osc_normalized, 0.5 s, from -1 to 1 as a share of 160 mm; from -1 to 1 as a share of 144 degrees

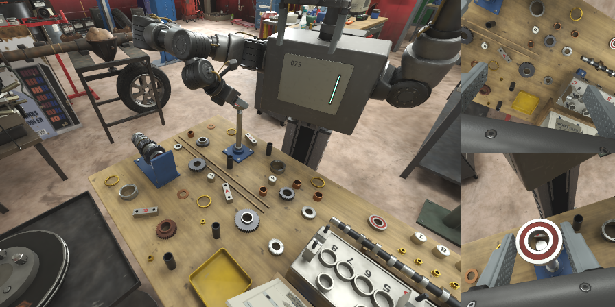R 249 -206 247, -71 26 -65, 34 94 0, 51. L 317 0 486, 0 0 -100, 0 100 0, 110. Base. Camera 853 143 618, -63 -40 -67, -54 84 0

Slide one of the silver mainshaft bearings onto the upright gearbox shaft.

[0.000, -0.001, -0.132, 0.000, 0.000, 0.000, 0.27, 0.000, 0.000, 0.000, 0.000, 0.000, 0.000, -1.00, 0.000, 0.000, 0.000]
